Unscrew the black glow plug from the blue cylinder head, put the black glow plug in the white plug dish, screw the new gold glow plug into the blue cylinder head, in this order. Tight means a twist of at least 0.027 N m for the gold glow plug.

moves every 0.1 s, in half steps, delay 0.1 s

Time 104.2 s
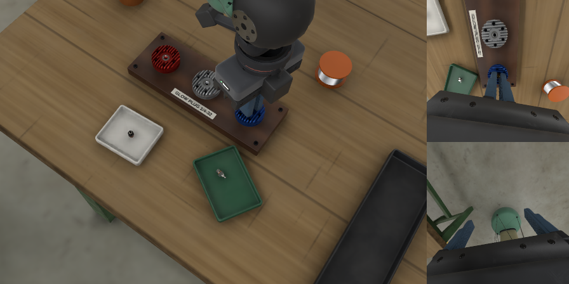C565 R382602204500600500435500424110e283566129 L516649330500600499586500552007e424586418

L498498502500616500500
L496498500500618500500e510496485
L496498502500620500500
L496498502500616498500
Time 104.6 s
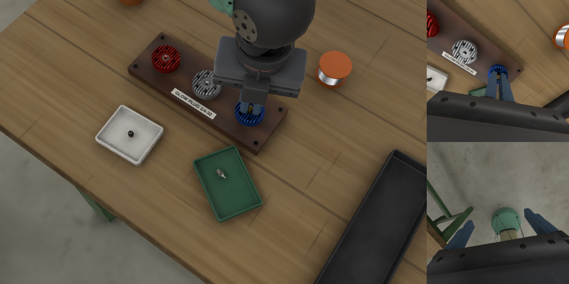C565 R382602204500600500435500424110e283566129 L516649330500600499596500471007e424587419

L496498502500618500500e510498485
L496498502502618500500
L496498502502618500500
L496498502500618500500e510500485
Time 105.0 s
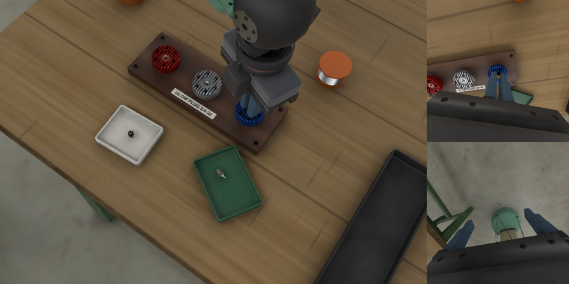C565 R382602204500600500435500424110e282566128 L516649330500600500543500410007e424586418

L496498502500618500500
L496496502500616500500
L496496502500616500500e510496485
L496494502500584500500
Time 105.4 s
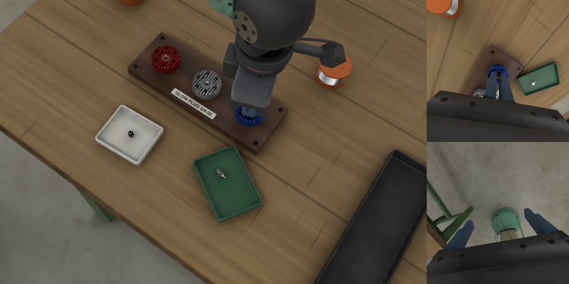C565 R382602204500600500435500424110e283566129 L516649330500600500461500408007e424587418

L498494502500538500500
hold
hold
L498496502502500498510
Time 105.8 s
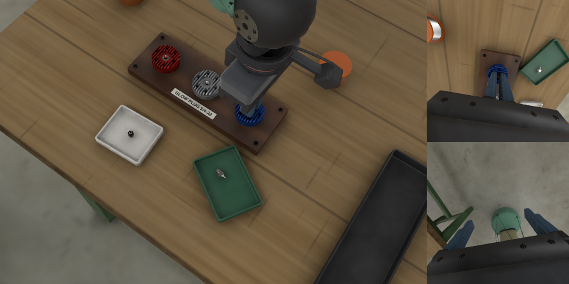C565 R382602204500600500435500424110e282566128 L516649330499600499438499422007e424587418

L498496500502500498506
hold
L498494500500498500500
hold
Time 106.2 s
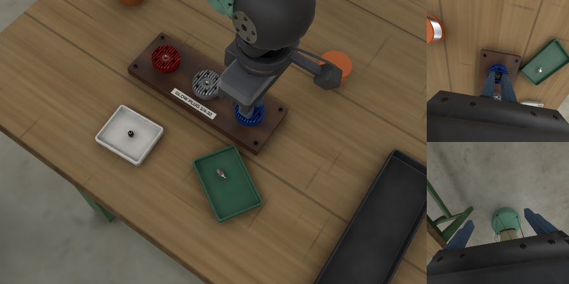C565 R382602204500600500435500424110e283566129 L516649330500600500438500422013e424587418

L496494500500482500500
L496494500500458500500
L496496500500428500500
L498496500500402500500e508496487
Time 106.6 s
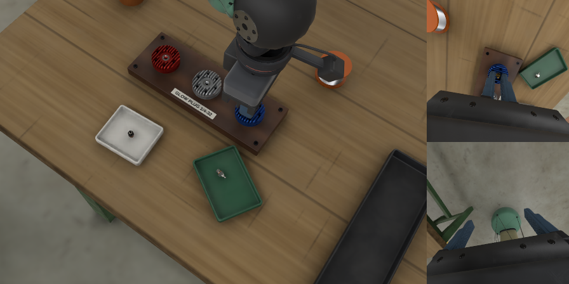C565 R382602204500600500435500424110e282566128 L516648330499600500455500411013e424587418

L498496500500388500500
L498494500500382498500e508492487
L496496500500382500500
L496494500500384500500
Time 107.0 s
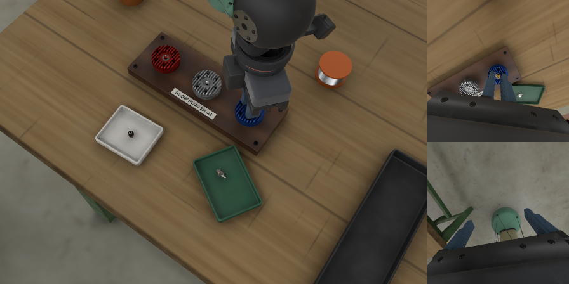C565 R382602204500600500435500424110e282566128 L516649330500600500532500405013e424587418

L496496500500384500500e510496485
L498498500500382500500
L498496500500382500500
L498496502500386500500e508494487
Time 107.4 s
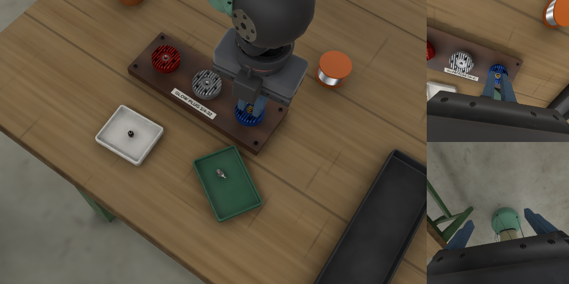C565 R382602204500600500435500424110e282566128 L516649330500600499592500460013e424586419

L496496500500382500500
L496494500500384500500
L496496500500382500500e510498485
L498496500500382500500
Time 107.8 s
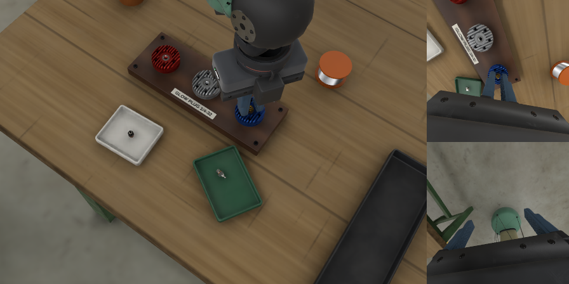C565 R382602204500600500435500424110e282566128 L516648330500600500591500542013e424586419

L498496500500384500500e510492483
L498496500500384500500
L498494500500384500500
L496496500500382500500e508494487
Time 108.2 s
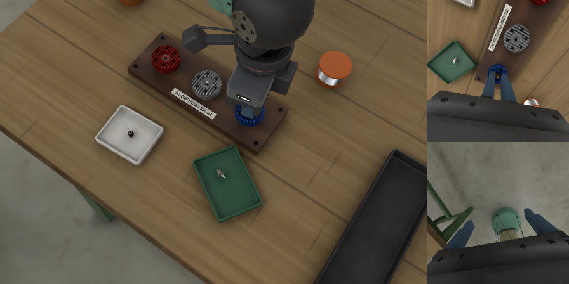C565 R382602204500600500435500424110e282566128 L516648330500600500531500595013e424586418

L496496502500382500500
L496494500500384500500
L498496500500384500500e510494483
L498496500500382500500
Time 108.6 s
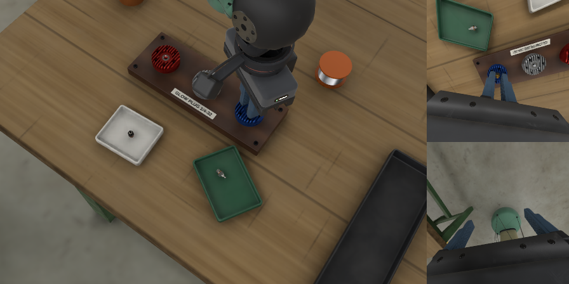C565 R382602204500600500435500424110e282566128 L516648330500600500449500586013e424586418

L496494500500384500500
L496498502500384500500e508494487
L498496502500384498500
L498496500500384498500
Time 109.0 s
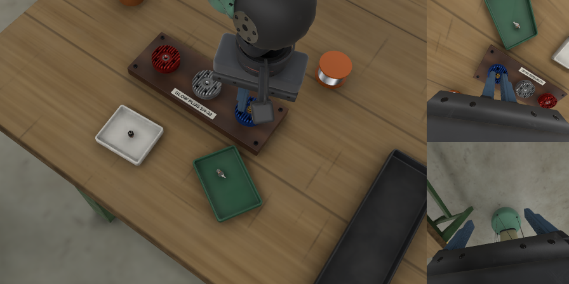C565 R382602204500600500435500424110e282566129 L516649330499600500402499520013e424585418

L496500500500382500500e508496487
L496500500500402500500
L496500502500446500500
hold
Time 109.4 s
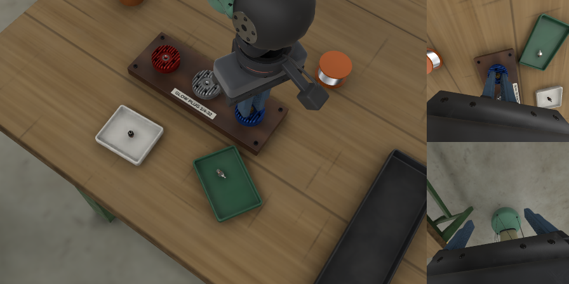C565 R382602204500600500435500424110e282566129 L516649330500600500414500449013e424585418

L498500502
hold
L496500502500502500487
hold
hold
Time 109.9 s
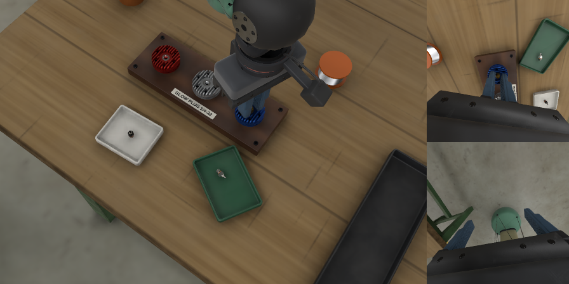C565 R382602204500600500435500424110e283566129 L516649330500600500415500447013e424585418

hold
L498500502502512500500
L498500502502534500500
L498498502500564500500
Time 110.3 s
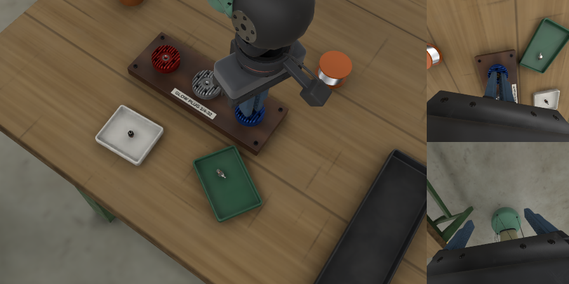C565 R382602204500600500435500424110e283566129 L516649330500600500414500449007e424585418

L496498502500592500500e510494485
L496498502500610500500
L496498502500618500500
L496498502500620500500
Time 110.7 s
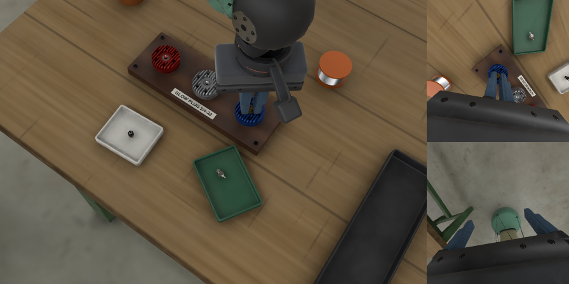C565 R382602204500600500435500424110e283566129 L516649330500600500400500505007e424585418

L496498502502620500500e512496481
L498498502502620500500
L498498502500618500500
L496498502500618500500e510496485
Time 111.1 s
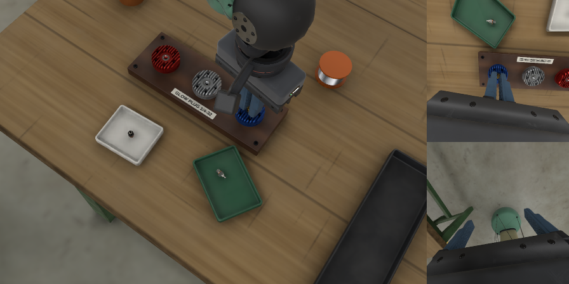C565 R382602204500600500435500424110e282566129 L516649330500600500437500578007e424585418

L496498502500620500500
L498498502500618500500
L498498502500620500500
L498498502500618498500e510496485
